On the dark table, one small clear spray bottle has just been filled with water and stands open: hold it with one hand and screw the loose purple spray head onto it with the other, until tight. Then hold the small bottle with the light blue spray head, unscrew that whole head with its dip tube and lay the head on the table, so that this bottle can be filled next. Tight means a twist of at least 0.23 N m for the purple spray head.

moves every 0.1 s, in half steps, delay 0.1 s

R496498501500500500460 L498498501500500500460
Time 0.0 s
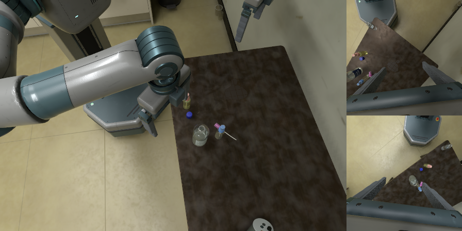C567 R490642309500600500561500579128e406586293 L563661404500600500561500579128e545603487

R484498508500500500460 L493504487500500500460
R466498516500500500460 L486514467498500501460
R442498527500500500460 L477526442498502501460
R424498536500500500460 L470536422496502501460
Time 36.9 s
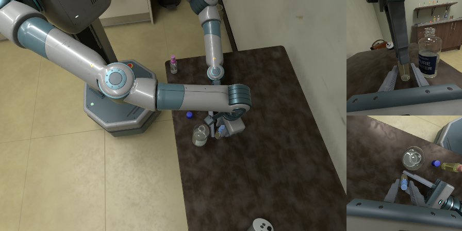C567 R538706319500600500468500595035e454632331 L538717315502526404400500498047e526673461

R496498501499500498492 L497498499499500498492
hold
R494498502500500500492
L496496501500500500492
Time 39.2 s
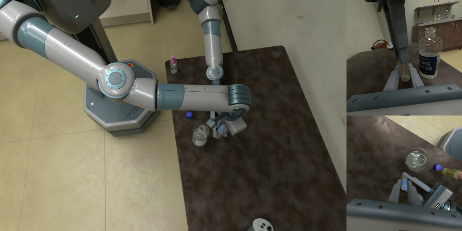C567 R538706319500600500440500580022e454632331 L538717315503526404400500497032e526672460

R494500500499360498500
R496500499500360500500 L498496501
R496498499500360500500
R496498501500360500500
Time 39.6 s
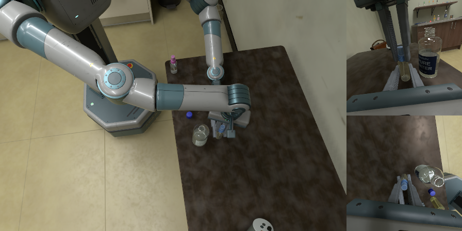C567 R538706319500600500400500509022e454631331 L538717315502527404400500498032e526672460

R496498501499360498500
R496498499500362500500
R496498499502362499500
R496498499502362499500
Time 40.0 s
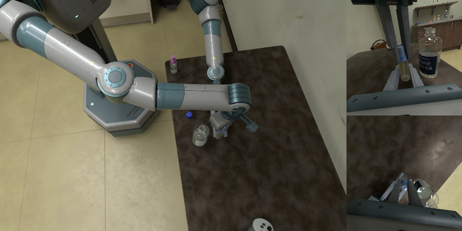C567 R538706319500600500427499432022e454630331 L539717315502527404400500498032e526672460

R496498501502362499500
R496498501502362499500
R496498501502362499500
R494498502500362500500 L496494501497500499500
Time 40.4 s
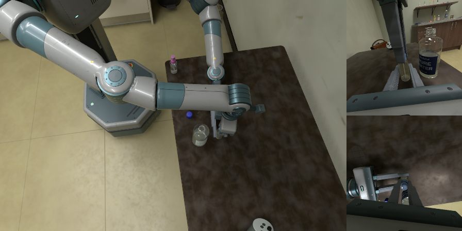C567 R538706319500600500501500400022e454630331 L539717315502527404400500498032e526672460

R494498502500362500500
R494498502502360499500
R496498501502360499500
R496498501500362500500
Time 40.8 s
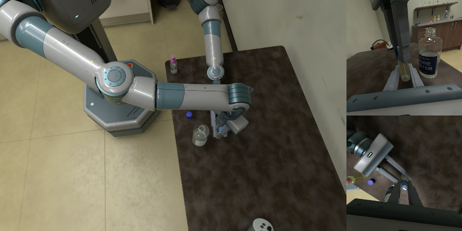C567 R538706319500600500575499434022e453629329 L538717315502526404400500498032e526673460

R497498503500362500500
R495498504501362502500
R494498502501362502500
R494498502501362502500
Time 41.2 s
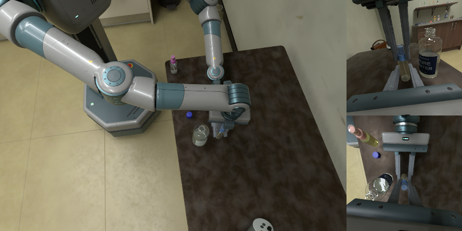C567 R538706319500600500599500511022e454628330 L538717315502526403400500498032e526673461

R494500502500362500500
R494500502500368500500
R494500502500408500500
R494500502500452500500
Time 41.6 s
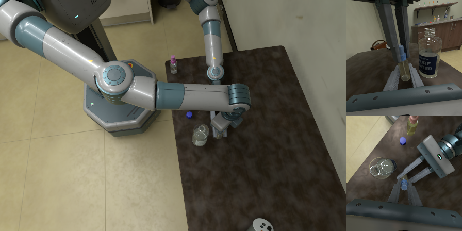C567 R538706319501600500561500579022e453628329 L538717315502526403400500498032e525673460

hold
L498496501
hold
hold
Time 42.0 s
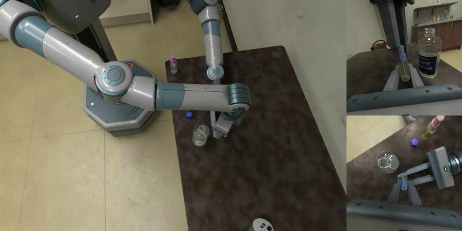C567 R538706319501600500550500587022e453628329 L538717315502526403400500498032e525673461

R494500502501500502513
hold
hold
hold
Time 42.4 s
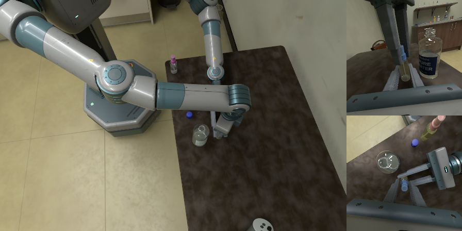C567 R538706319500600500550500587035e454628330 L539717315502526403400500498032e525673461

R496496501500526500500
R496496501499570498500
R496496501499610498500
R496496499500630500500
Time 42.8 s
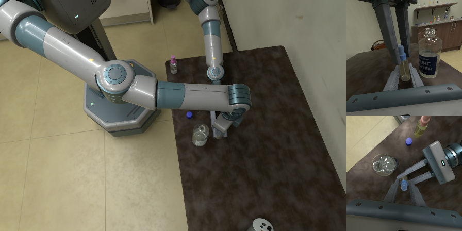C567 R538706319500600500576500566035e453628330 L538717315502526403400500498032e525673461

R496498501500636500500
R496498501500638500500
R494498502500638500500
R494496502500638500500
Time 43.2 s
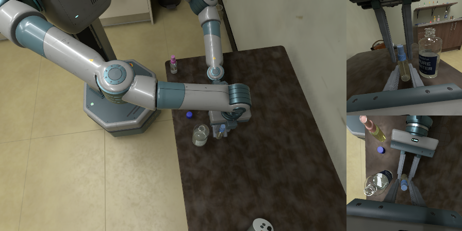C567 R538706319500600500599500489035e454628330 L538717315502526403400500498032e525673461

R494498502500638500500
R496498501500638500500
R496498501500638500500
R496496499500638500500
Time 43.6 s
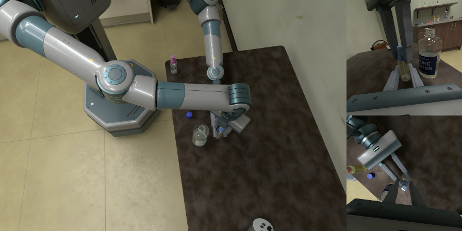C567 R538706319500600500559500419035e454629331 L538717315502526403400500498032e525673461

R496498499499638498500e505512507
R496498499499638498500
R494498502500612500500
R494498502500568500500
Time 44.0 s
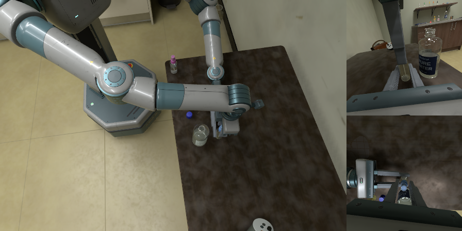C567 R538706319500600500483500402035e453630330 L538717315502526403400500498032e525673461

hold
R496498501
R496498501500502500492
R496498501500500500500
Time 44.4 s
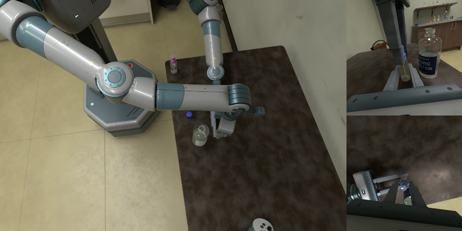C567 R538706319500600500470500405030e454630330 L538717315502526403400500498032e525673461

R496496501500500500492
hold
R496496501500500500492
hold
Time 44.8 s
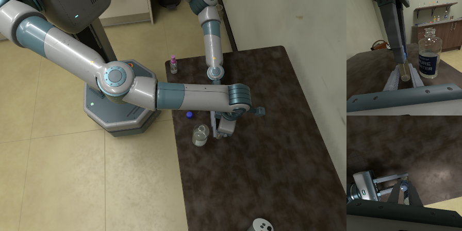C567 R538706319500600500470500405023e454630331 L538717315502526403400500498032e525673461

R496498501499474498492
R496496501499430498500
R494496500500392500500
R496496499500370500500
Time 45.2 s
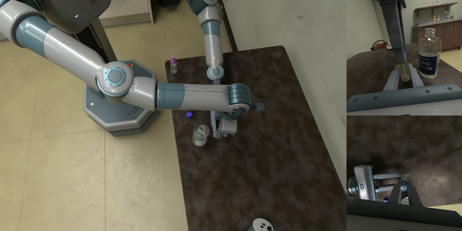C567 R538706319500600500503500400023e454630330 L538717315502526403400500498032e525673461

R496496501500364500500
R496496501500362500500
R496496501500362500500
R496496501502362499500
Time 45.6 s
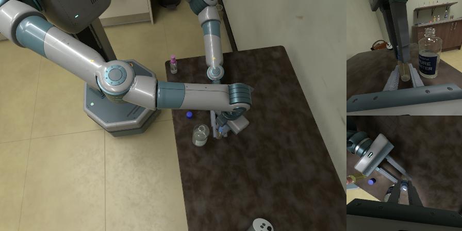C567 R538706319499600499576500435023e454629331 L538717315502526403400500498032e525673460

R496496501502362499500
R496496501502362499500
R496496501502362499500
R496496501502362499500
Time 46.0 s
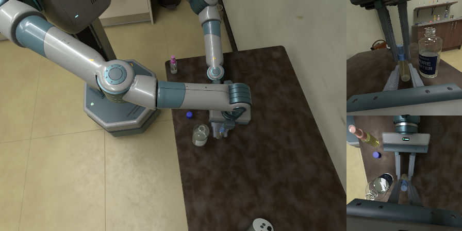C567 R538706319500600499599501512023e454629331 L539717315502526404400500498032e526673460

R496494501502362499500
R494494502502362499500
R494494502502388499500
R494492500500432500500
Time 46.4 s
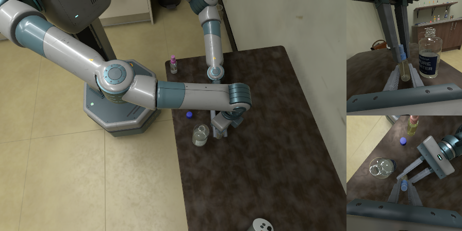C567 R538705319500600500561500579023e454628330 L538717315502526403400500498032e525673461

R496490501
R496492501
hold
hold
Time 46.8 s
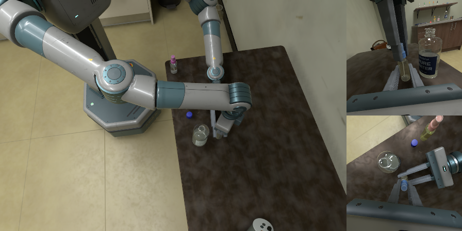C567 R538704319500600500550500586023e454627330 L538717315502526403400500498032e525673461

hold
R494482502
R494464502
R496444501
R496434501
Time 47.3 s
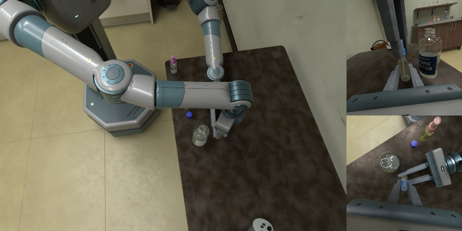C567 R538700319500600500550500586023e453625328 L538717315502526403400500498032e525673461

R496428501
R496428499
R496430499
R494436502
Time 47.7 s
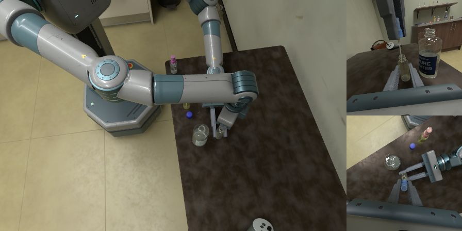C567 R538688319500600500550500586023e453618327 L538717315502526403400500498032e525673461

R494456502
R494476502
hold
hold
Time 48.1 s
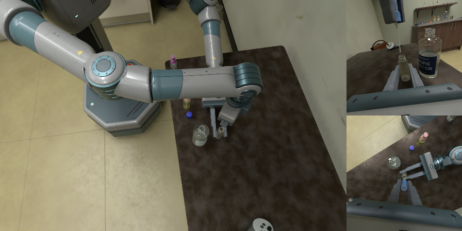C567 R538682319500600500550500586023e453615327 L538717315502526403400500498032e525673461

hold
R503510473495496487509
R511522447491494476500
R514532427487490464500
R516532424486490460500
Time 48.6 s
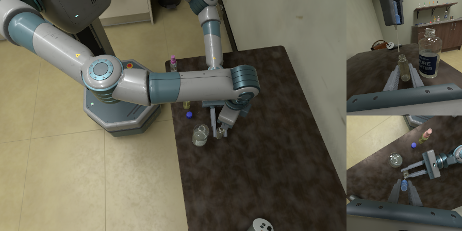C567 R540685314508600496548499588023e447617319 L538717315502526403400500498032e525673461

R517530428485488457500
R516524433484488455500
R516522437482488455500e425552439
R517520439482490455500e433552449
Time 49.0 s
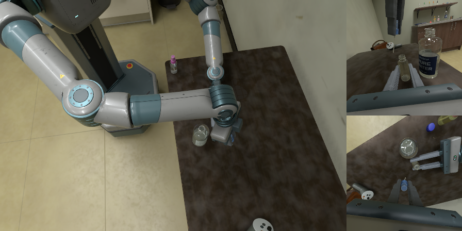C567 R543690301533594488542496591023e433624306 L538717315502526403400500498032e525673461

R517520441483490457500
R517518441485488457500
R515520442485488457500
R515520442484488455500
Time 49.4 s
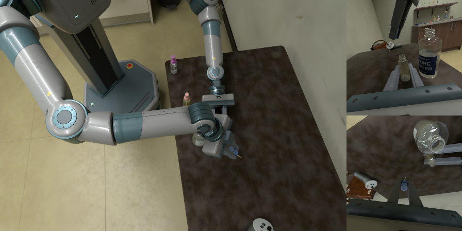C567 R547694290557581483534496594023e422632299 L538717315502526403400500498032e525673461

R515522442482490455500
R515524440482490455500
R514532438482490455500
R511540437483488457500
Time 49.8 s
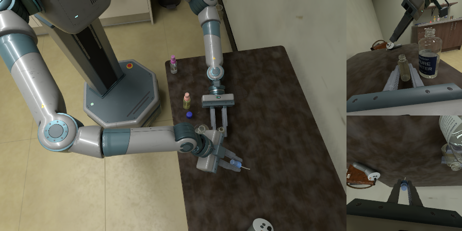C567 R550699280576561480527497596023e413643297 L538717315502526403400500498032e525673461

R510554444486492467500
R506562451490496478500
R503562467
R502554482498500494500
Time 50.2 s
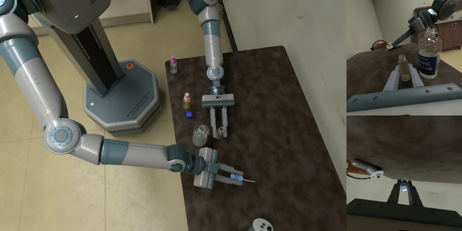C567 R552708270587545481522500598023e413652301 L538717315502526403400500498032e525673461

R499540492
R497530499
R496524501
R498522505
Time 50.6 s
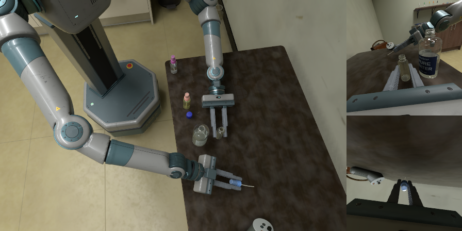C567 R552716268588543480522500598023e417654303 L538717315502526403400500498032e525673461

R498522505
R498522505
R495522504
R498518505
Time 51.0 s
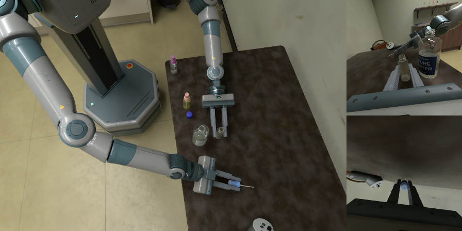C567 R552720268588543480522500598024e419655305 L538717315502526403400500498032e525673461

R498512505
hold
hold
hold
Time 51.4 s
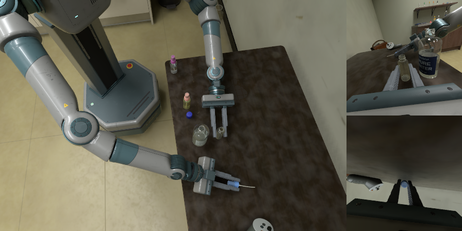C567 R552722268588543480522500598023e420656306 L538717315502526403400500498032e525673461

hold
R496498506500500500517 L498496501500500500515
hold
R495498504
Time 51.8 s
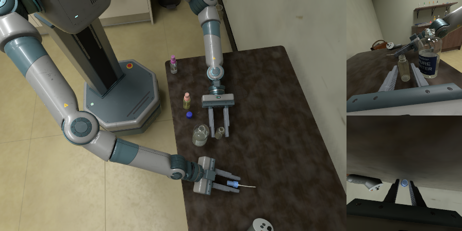C567 R552722268588543480522500598040e420656306 L538717315502526403400500498047e525673460

hold
R495494504 L499496504
R489476506 L498492524
R482452509 L497484546
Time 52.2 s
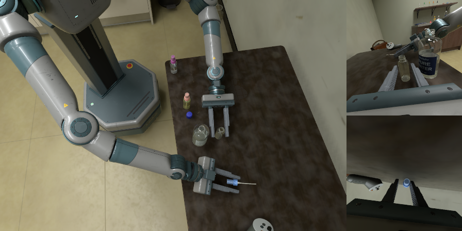C567 R552722268588544480522500598040e419656305 L538716316502526403400500498047e526673462

R474424511 L498476571
R468404511e440478456 L496470584
R464392513e439466454 L496466597
R460384512 L498460601
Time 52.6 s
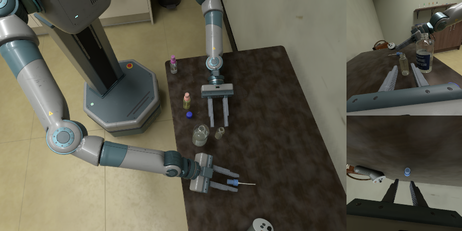C567 R547707269588544480522500597040e407654298 L538712329503526403400500497047e531667475

R460390514 L497452594
R464402511 L498448577
R476434509 L496462548
hold
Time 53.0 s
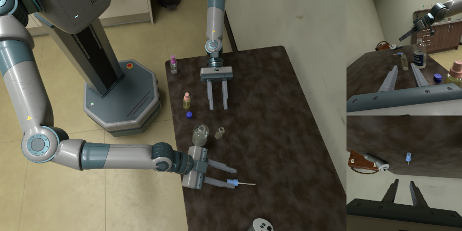C567 R541690271588543480522500597040e398648292 L538704343503526403400500497047e536659489

hold
L498496501
hold
hold
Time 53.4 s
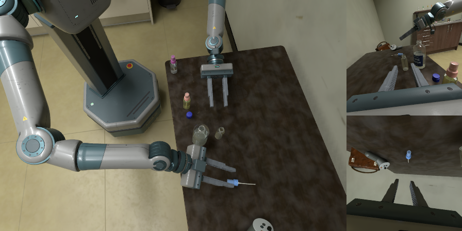C567 R541690271588544480522500598040e397647291 L538704344502526403400500498047e536658490

hold
R499498503
R501498502
R501498504
hold
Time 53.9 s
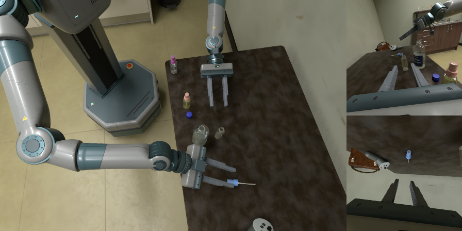C567 R541690271588543480522500598040e397647291 L538704344502526403400500498047e536658490

hold
hold
hold
hold
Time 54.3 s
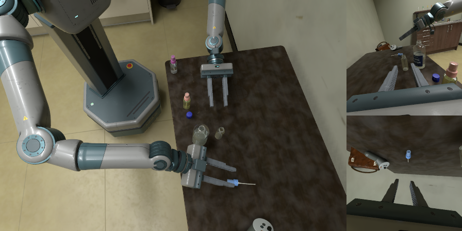C567 R541690271588543480522500598040e398647291 L538704344502526403400500498047e536658490

hold
hold
hold
hold
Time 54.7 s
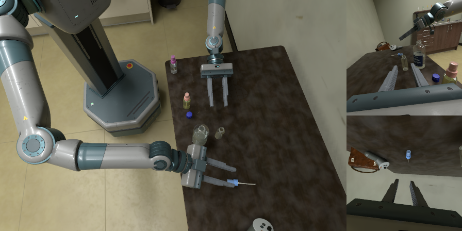C567 R541690271588543480522500598040e398647291 L538704344502526403400500498047e536658490

done
